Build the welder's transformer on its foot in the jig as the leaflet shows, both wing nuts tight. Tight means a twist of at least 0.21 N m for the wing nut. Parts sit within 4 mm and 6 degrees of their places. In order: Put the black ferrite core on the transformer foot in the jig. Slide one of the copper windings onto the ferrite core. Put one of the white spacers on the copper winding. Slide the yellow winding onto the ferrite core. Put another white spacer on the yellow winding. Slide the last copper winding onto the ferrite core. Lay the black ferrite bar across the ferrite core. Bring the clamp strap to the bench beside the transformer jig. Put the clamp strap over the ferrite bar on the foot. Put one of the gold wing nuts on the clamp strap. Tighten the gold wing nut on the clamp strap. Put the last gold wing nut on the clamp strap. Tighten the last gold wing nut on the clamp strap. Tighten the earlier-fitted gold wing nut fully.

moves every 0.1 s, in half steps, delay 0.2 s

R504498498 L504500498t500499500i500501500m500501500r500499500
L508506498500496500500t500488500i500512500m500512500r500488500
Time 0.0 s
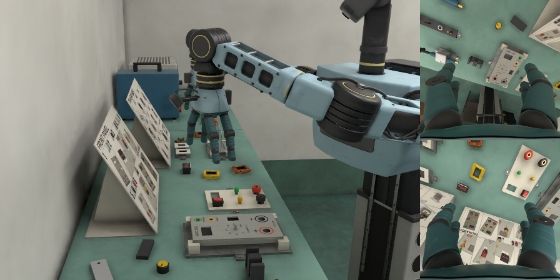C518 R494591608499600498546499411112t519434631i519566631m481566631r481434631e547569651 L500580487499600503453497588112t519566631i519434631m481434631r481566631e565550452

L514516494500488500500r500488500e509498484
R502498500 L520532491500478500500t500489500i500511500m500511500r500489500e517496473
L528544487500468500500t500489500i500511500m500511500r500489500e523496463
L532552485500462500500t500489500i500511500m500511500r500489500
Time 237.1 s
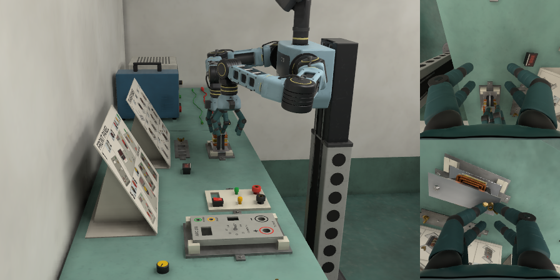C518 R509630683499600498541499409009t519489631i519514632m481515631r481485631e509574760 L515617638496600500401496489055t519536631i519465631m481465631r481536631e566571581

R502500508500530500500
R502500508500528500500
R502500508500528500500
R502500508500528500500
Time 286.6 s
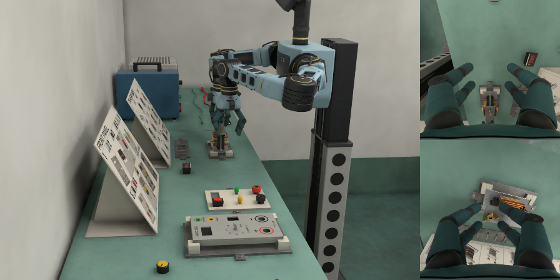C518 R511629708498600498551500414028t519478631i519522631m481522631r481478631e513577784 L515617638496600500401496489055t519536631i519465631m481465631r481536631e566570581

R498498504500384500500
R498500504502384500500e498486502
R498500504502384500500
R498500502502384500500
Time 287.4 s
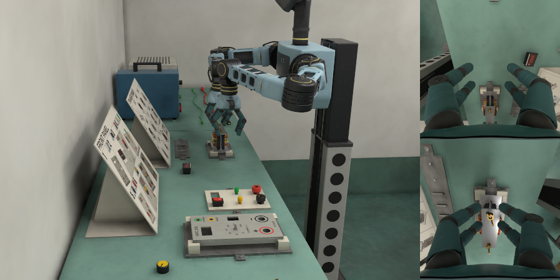C518 R509629710501600499594499534028t519478631i519522631m481522631r481478631e513574785 L515617638496600500401496489055t519536631i519465631m481465631r481536631e566571581

R500498502500446500500
R500498502500472500500
hold
hold
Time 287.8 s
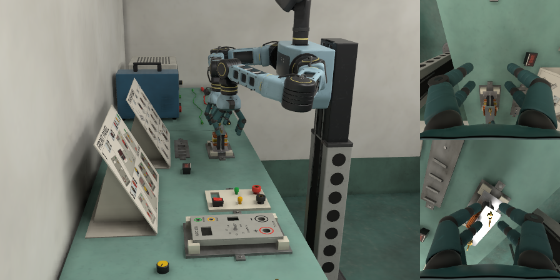C518 R508629709502600500574499567028t519478631i519522631m481522631r481478631e512574784 L515617638496600500401496489055t519536631i519465631m481465631r481536631e566571581

hold
R504500502500516500500t500505500i500495500m500495500r500505500
R504500502500528500500e500494500
R504500502500526500500t500505500m500495500
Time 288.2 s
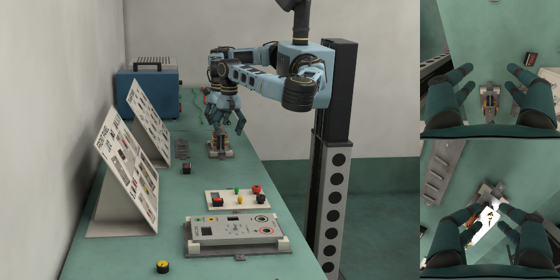C518 R508629709502600500575499566026t519479631i519522631m481521631r481479631e512574784 L515617638496600500401496489055t519536631i519465631m481465631r481536631e566571581

R504498502500516500500t500505500i500495500m500495500r500505500
Rt500505500i500495500m500495500r500505500
R502498502500504500500t500505500m500495500
R502498502500516502500t500505500i500495500m500495500r500505500
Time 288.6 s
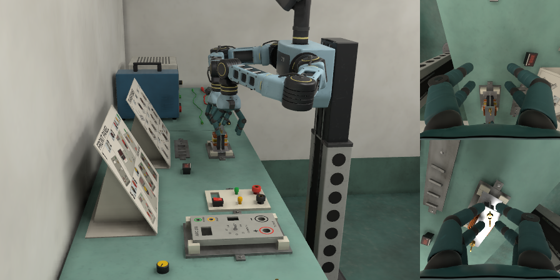C518 R508629710502600500582499557013t519486631i519515631m481515631r481485631e512573784 L515617638496600500401496489055t519536631i519465631m481465631r481536631e566570581

R502500502500534502500t500505500i500495500m500495500r500505500
R504500502500556500500t500505500m500495500
R506500502498572500500t500505500i500495500m500495500r500505500
R504500502498580500500i500495500m500500499r500505500
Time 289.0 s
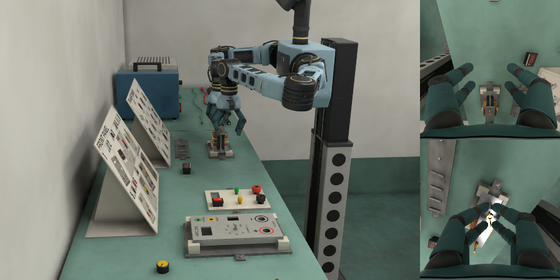C518 R509629710501600500591499542002t519492631i519510631m481510631r481490631e513573784 L515617638496600500401496489055t519536631i519465631m481465631r481536631e566570581

R504500500500584500500i500495500m500500499r500505500
R504500500500586500500t500503499i500497499m500494498r500502499
R504500500500586500500t500506497i500493496m500487496r500506497
R504500500500584500500t500509495i500488493m500483493r500510494
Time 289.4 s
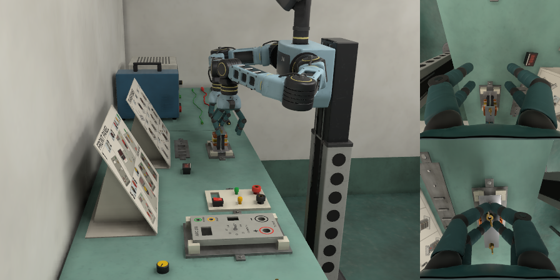C518 R510629710501600499600499495000t519494632i519508632m481512632r481494631e513575785 L515617638496600500401496489055t519536631i519465631m481465631r481536631e566570581

R504500500500584500500m500484493e500502498
R504500500500584502500
R504498500500586502500
R504498500498586500500
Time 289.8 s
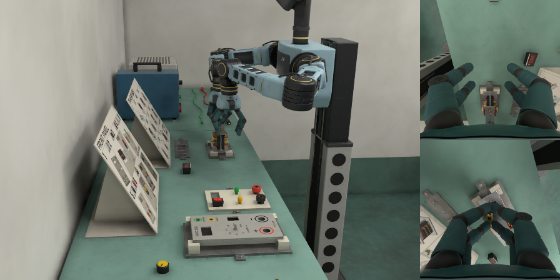C518 R511629709500600499585500447000t519496630i519507630m481509631r481494630e513575784 L515617638496600500401496489055t519536631i519465631m481465631r481536631e566570581

R502498500498586500500
R502498500498584500500
R502498500500584500500e498502496
R502498500500584500500
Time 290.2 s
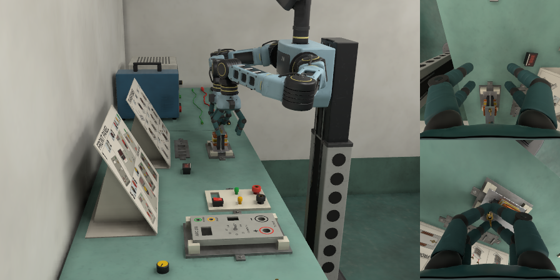C518 R512629708499600498548499412000t519496630i519507630m481509631r481494630e513577784 L515617638496600500401496489055t519536631i519465631m481465631r481536631e566570581

R502498500500586502500
R502498500498586502500
R502500500498586502500
R502500500498584500500
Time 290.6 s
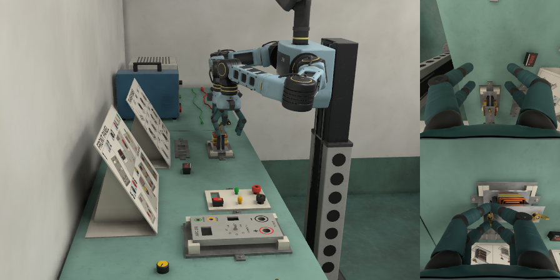C518 R512629706497600499493499400000t519496630i519507630m481509631r481494630e513578783 L515617638496600500401496489055t519536631i519465631m481465631r481536631e566570581

R500498500500584500500
R500498500500584500500
R500498500500584500500e500502496
R500498500498586502500
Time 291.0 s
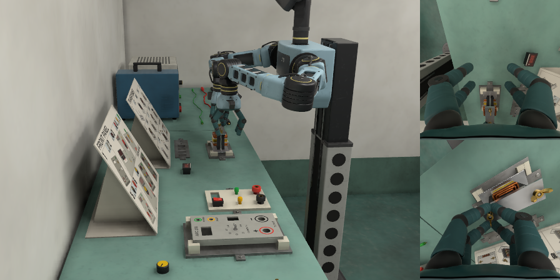C518 R511629705498600500451499413000t519496630i519507630m481509631r481494630e513580783 L515617638496600500401496489055t519536631i519465631m481465631r481536631e566570581

R500498502498586502500
R500498502500586502500
R500498502500584500500
R500498502500584500500
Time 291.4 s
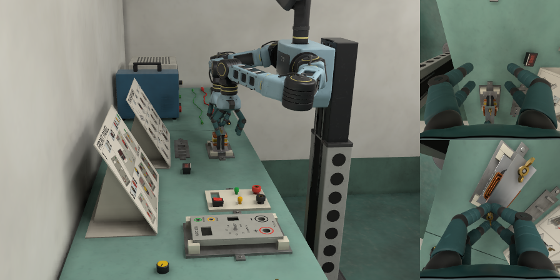C518 R510629705497600501415498447000t519496630i519507630m481509631r481494630e513581782 L515617638496600500401497489055t519536631i519465631m481465631r481536631e566570581

R500498502498584500500
R500498504498584502500e500504500
R500498504500586502500
R500498504500586500500
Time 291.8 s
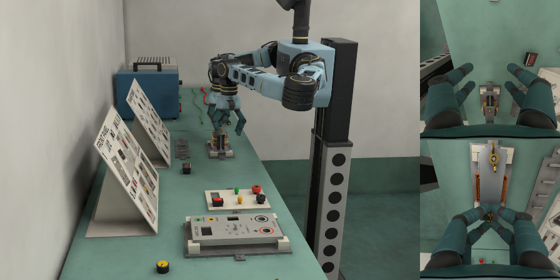C518 R509630705498600502400498495000t519496630i519507630m481508631r481494630e514582782 L515617638496600500401497489055t519536631i519465631m481465631r481536631e566570581

R500498504500586500500
R500498504500584500500
R500498504500584500500
R502498504500584500500
